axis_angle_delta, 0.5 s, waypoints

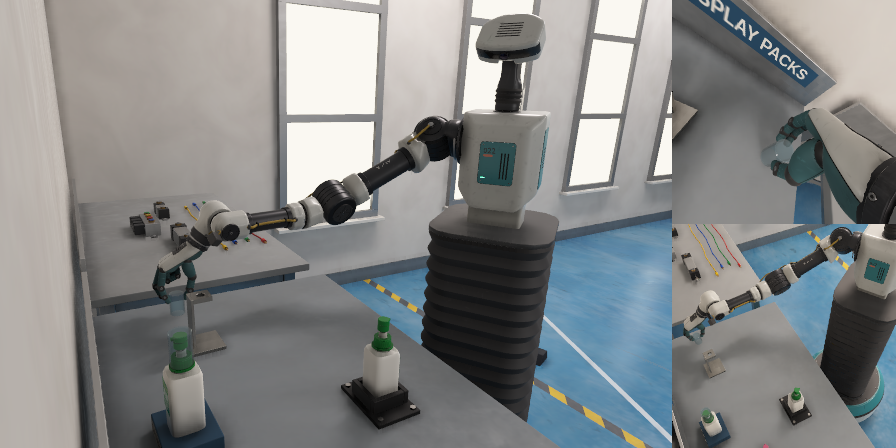R 541 -663 868, 2 -1 -100, 76 -65 3, 28, tips 15 24 124, 24 67 125, 7 68 125, -10 42 56, -22 42 51. Base. Camera 1320 180 1375, -86 -44 -28, -46 89 2

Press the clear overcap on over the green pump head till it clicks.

position: -0.4 3.1 3.5; rotation: -0.04 -0.02 1.00 5.8; gripper: 1.3; thumb: 0.1 1.9 -0.5; index: -0.2 -0.9 -0.3; middle: -0.1 -1.0 -0.4; ring: 0.0 0.0 0.0; little: 0.1 -0.1 0.0
base: 0.0 0.0 0.0
